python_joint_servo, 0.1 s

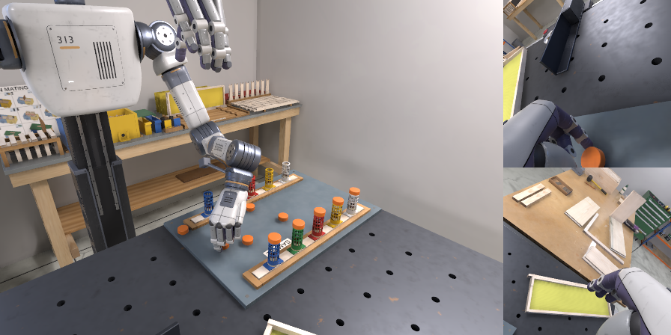R joints 112 10 -88 73 -104 85 -116, 633 30 1337, 0 0 -100, 100 0 0, 96, tips 15 -12 123, 21 106 124, 4 106 125, -13 107 122, -28 104 102. L joints 20 14 -17 89 44 -76 -44, 544 119 890, 0 1 -100, -50 87 0, 15, tips 15 -25 125, 15 -67 126, 6 -43 74, -10 -40 66, -21 -40 60. Torso joints 834. Base. Camera 1039 -214 1378, -69 59 -43, 65 76 1
right.servo_j([1.957, 0.167, -1.538, 1.273, -1.812, 1.486, -2.030])
right.gripper.move(0.096)
right.move_thumb(0.015, -0.012, 0.123)
right.move_index(0.021, 0.106, 0.124)
right.move_middle(0.004, 0.106, 0.125)
right.move_ring(-0.013, 0.107, 0.122)
right.move_little(-0.028, 0.104, 0.102)
left.servo_j([0.345, 0.238, -0.296, 1.545, 0.761, -1.332, -0.764])
left.gripper.move(0.015)
left.move_thumb(0.015, -0.025, 0.125)
left.move_index(0.015, -0.067, 0.126)
left.move_middle(0.006, -0.043, 0.074)
left.move_ring(-0.010, -0.040, 0.066)
left.move_little(-0.021, -0.040, 0.060)
torso.move(0.834)
base.move(0.000, 0.000, 0.000)

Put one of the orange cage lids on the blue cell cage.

left.servo_j([0.345, 0.238, -0.295, 1.547, 0.761, -1.333, -0.763])
left.gripper.move(0.000)
left.move_thumb(0.015, -0.029, 0.125)
left.move_index(0.015, -0.062, 0.126)
left.move_middle(0.006, -0.043, 0.075)
left.move_ring(-0.010, -0.040, 0.065)
